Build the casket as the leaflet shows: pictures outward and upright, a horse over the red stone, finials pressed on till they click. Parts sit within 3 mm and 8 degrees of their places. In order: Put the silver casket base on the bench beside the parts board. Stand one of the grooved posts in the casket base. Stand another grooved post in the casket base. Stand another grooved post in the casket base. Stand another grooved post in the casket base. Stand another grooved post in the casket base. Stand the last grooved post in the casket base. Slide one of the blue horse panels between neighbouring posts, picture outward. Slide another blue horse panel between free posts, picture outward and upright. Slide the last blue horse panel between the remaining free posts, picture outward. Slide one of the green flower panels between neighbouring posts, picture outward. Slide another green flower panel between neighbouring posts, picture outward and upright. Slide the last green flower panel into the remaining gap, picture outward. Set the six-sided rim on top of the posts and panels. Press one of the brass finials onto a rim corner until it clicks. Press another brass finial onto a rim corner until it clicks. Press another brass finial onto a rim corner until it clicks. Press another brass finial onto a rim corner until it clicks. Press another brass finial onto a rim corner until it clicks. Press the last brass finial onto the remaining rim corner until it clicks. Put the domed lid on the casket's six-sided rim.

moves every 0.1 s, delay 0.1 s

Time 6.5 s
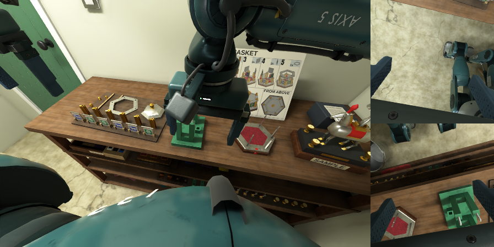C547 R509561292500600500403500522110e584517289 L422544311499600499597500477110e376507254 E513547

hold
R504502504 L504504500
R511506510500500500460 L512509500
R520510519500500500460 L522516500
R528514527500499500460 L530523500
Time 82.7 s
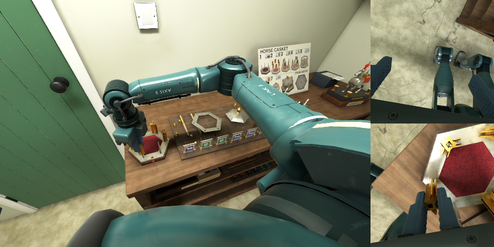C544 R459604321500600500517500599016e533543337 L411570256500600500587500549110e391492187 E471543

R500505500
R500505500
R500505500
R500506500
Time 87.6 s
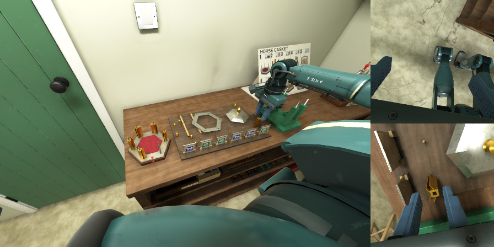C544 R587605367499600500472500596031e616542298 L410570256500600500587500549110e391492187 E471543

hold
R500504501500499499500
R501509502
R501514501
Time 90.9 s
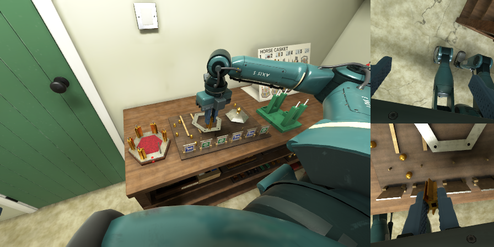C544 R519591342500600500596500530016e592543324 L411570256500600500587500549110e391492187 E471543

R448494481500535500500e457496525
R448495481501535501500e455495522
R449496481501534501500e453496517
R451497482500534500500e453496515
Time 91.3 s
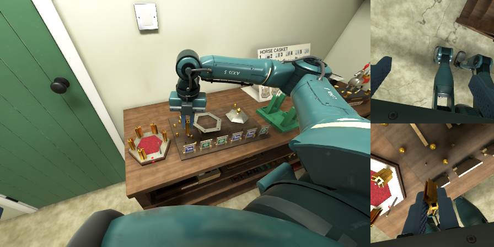C544 R497590334500600500598500480016e573542334 L411570256500600499587500549110e391492187 E471543

R452497483500532500500
R458499485500528500500
R467502488500523501500
R477505491500517501500
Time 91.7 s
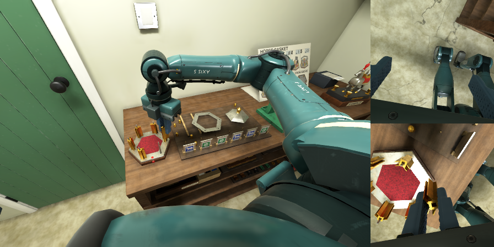C544 R480589328500600500582500443016e555540338 L411570256500600500587500549110e391492187 E471543

R485506494501511500500
R492504497
hold
hold
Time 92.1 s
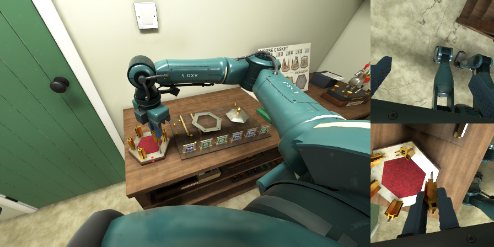C544 R476591326500600501576500435016e550541338 L411570256500600500587500549110e391492187 E471543

hold
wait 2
R499502501499501501500
R498504502499502501500
R499505501499502501500
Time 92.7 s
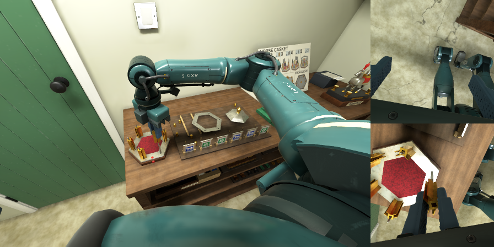C544 R475591327499600500575500434016e550542338 L411570256500600500587500549110e391492187 E471543

R500505500
R500506500
R500506500
R500506500
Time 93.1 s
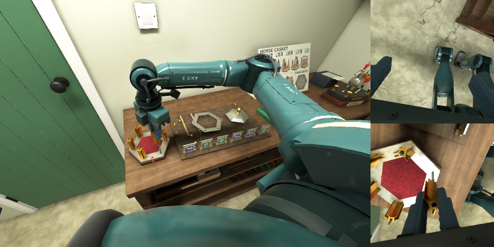C544 R475594327499600499575500433016e551543338 L411570256500600500587500549110e391492187 E471543

R500505500
R500506500
R500506500
R500506500
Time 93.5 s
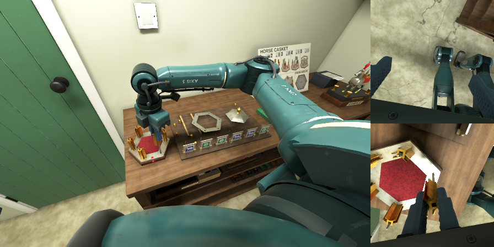C544 R475596327499600499575500433016e551544338 L411570256500600500587500549110e391492187 E471543

R500505500
R500506500
R500506500
R500506500
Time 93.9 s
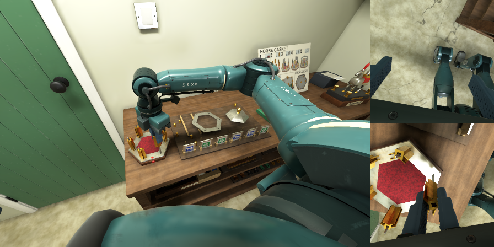C544 R475599327499600499575500433016e551546338 L411570256500600500587500549110e391492187 E471543

R500505500
R500505500
R500506500
R500506500
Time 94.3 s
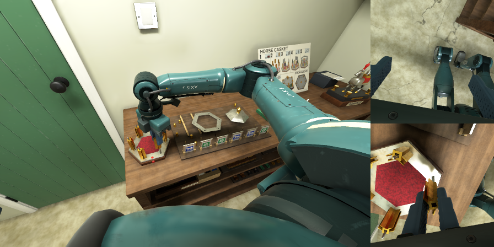C544 R475601327498600499575500433016e551547338 L411570256500600500587500549110e391492187 E471543

R500506500
R500505500
R500505500
R500506500
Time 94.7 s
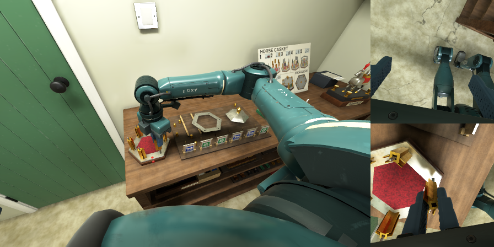C544 R475603327499600499575500433016e551548338 L411570256500600500587500549110e391492187 E471543

R500506500
R500506500
R500506500
R500506500
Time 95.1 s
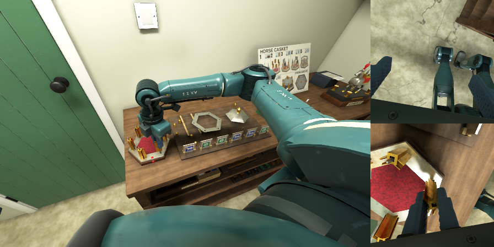C544 R475606327498600499575500433016e551549338 L411570256500600500587500549110e391492187 E471543

R500505500
R500505500
R500506500
R500506500
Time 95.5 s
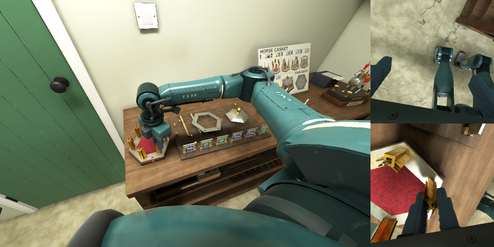C544 R475608327498600499575500433016e551550338 L411570256500600500587500549110e391492187 E471543

R500505500
R500503500
hold
hold
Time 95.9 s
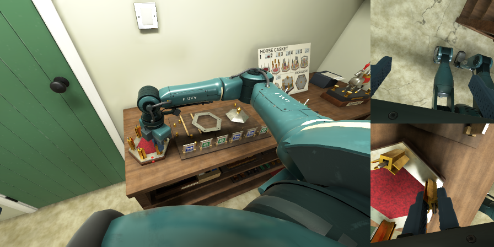C544 R475610327498600499575500433016e551551338 L410570256500600500587500549110e391492187 E471543

R500501500500500500515
hold
hold
hold
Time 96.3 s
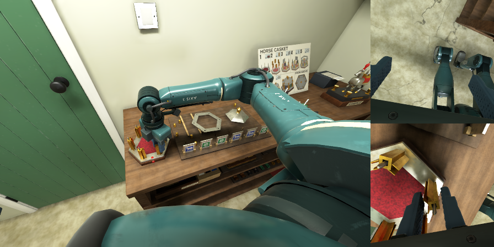C544 R475610327498600499575500433031e551551338 L411570256500600500587500549110e391492187 E471543

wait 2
R500494500
R500484500
R501473500
R505466501
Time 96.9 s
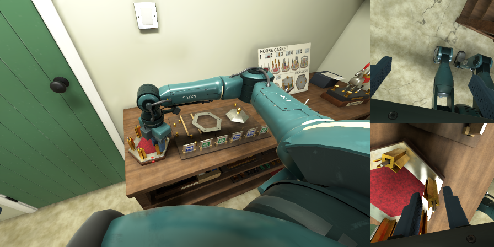C544 R475606327498600499575501433031e551549338 L411570256500600500587500549110e391492187 E471543

R518467504500503500487
R537476509500506500500
R551487513500509499500
R557494515500509499500e557493488
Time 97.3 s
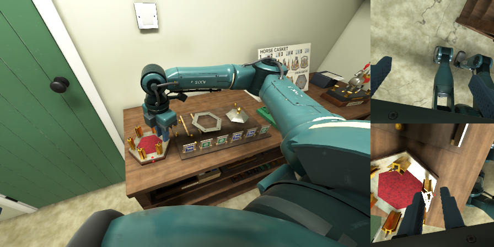C544 R489594330498600500569501428018e565544336 L410570256500600500587500549110e391492187 E471543

R558499514500509499500
R558501514500510500500
R559503514500510500500
R559504514500509499500
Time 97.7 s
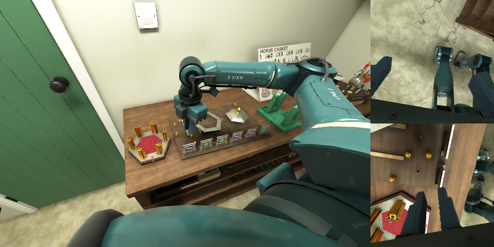C544 R510594335498600500560501420018e589543326 L411569256500600500587500549110e391492187 E471543

R559505514500509499500
R558505514500510499500
R558506514500510499500
R558507514500509499500
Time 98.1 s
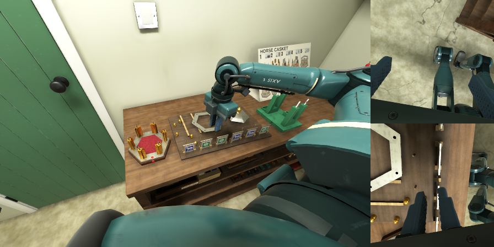C544 R534596341499600500548501412018e607543311 L410569256500600500587500549110e391492187 E471543

R558507514500509499500
R558508514500510499500
R554509513500509499500
R548510511500508499500
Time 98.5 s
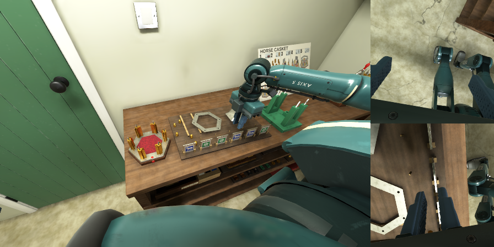C544 R559599347500600500536500407018e617542296 L410569256500600500587500549110e391492187 E471543

R537511509500506499500
R524511506500504500500
R513509503500502500500
hold
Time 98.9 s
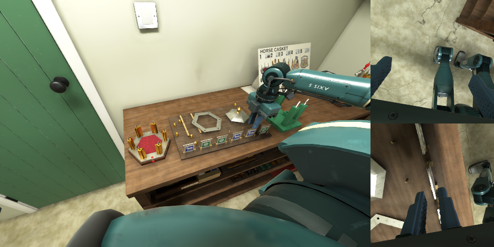C544 R572603350500600500528500404018e619541291 L410569256500600500587500549110e391492187 E471543

hold
hold
R500505500
R500510500501499500500
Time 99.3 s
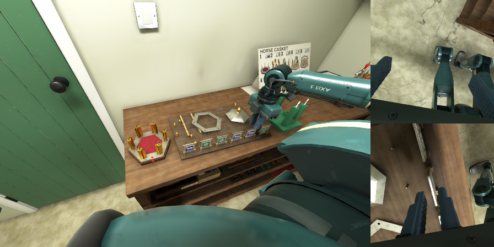C544 R573605351500600500528500404018e619541291 L411569256500600500587500549110e391492187 E471543

R501515500
R501516500
R500516500
R500514500
